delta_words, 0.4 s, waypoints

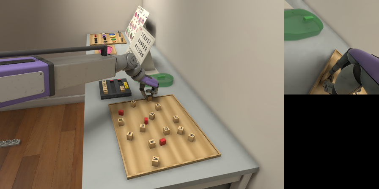R 39 529 834, 0 100 0, 94 0 33, 1, tips 15 32 122, 16 63 122, 6 33 81, -8 30 73, -17 31 64. Base. Camera 1385, 1 53 85, 100 -1 0

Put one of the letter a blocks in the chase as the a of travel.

R left 5 up 28 away 4 tipaway 0 close 1t501508498i501493498m500498495r500498494l501500496
